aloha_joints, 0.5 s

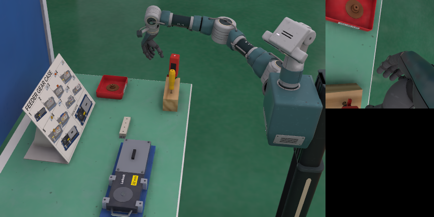R joints 105 54 -101 54 -99 93 -153, 580 -482 200, -50 7 -87, 72 -52 -46, 63, tips 15 8 125, 21 85 126, 4 86 126, -12 86 122, -27 87 109. Torso joints 685. Base. Camera 400 1291 1236, 6 -79 -60, -99 -10 3
[1.827, 0.935, -1.758, 0.935, -1.724, 1.628, -2.673, 0.66, 0.015, 0.008, 0.125, 0.021, 0.085, 0.126, 0.004, 0.086, 0.126, -0.012, 0.086, 0.122, -0.027, 0.087, 0.109, 0.685, 0.000, 0.000, 0.000]

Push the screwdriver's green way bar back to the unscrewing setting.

[1.696, 1.027, -1.778, 1.094, -1.737, 1.484, -2.565, 0.66, 0.015, 0.007, 0.125, 0.021, 0.086, 0.126, 0.004, 0.086, 0.126, -0.012, 0.086, 0.122, -0.027, 0.087, 0.109, 0.689, 0.000, 0.000, 0.000]
